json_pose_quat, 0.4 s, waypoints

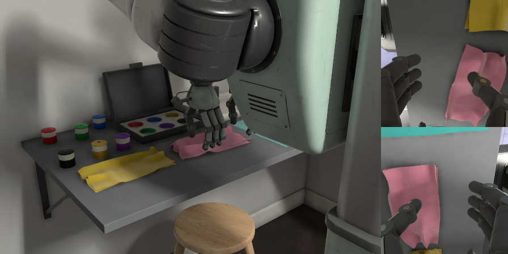R 421 -206 76, 1 0 -100, -100 1 -1, 70, tips 0 -44 145, 23 43 147, 0 43 146, -23 43 147. L 419 -46 75, 0 -1 -100, 100 -2 0, 69, tips 0 44 145, 23 -43 147, 0 -43 147, -23 -42 147. Base. Camera -349 582 479, 74 -57 -35, -61 -79 -1
{"right": {"position": [0.421, -0.206, 0.076], "rotation": [0.002, -0.702, 0.712, -0.003], "gripper": 0.070, "thumb": [0.000, -0.044, 0.145], "index": [0.023, 0.043, 0.147], "middle": [0.000, 0.043, 0.146], "ring": [-0.023, 0.043, 0.147]}, "left": {"position": [0.419, -0.046, 0.075], "rotation": [0.002, 0.713, 0.701, -0.002], "gripper": 0.069, "thumb": [0.000, 0.044, 0.145], "index": [0.023, -0.043, 0.147], "middle": [0.000, -0.043, 0.147], "ring": [-0.023, -0.042, 0.147]}, "base": [0.000, 0.000, 0.000]}

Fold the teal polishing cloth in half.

{"right": {"position": [0.421, -0.204, 0.077], "rotation": [0.006, -0.703, 0.712, -0.004], "gripper": 0.071, "middle": [0.000, 0.044, 0.147]}, "left": {"position": [0.418, -0.044, 0.076], "gripper": 0.070, "thumb": [0.000, 0.045, 0.145], "ring": [-0.023, -0.043, 0.147]}, "base": [0.003, -0.024, -0.001]}
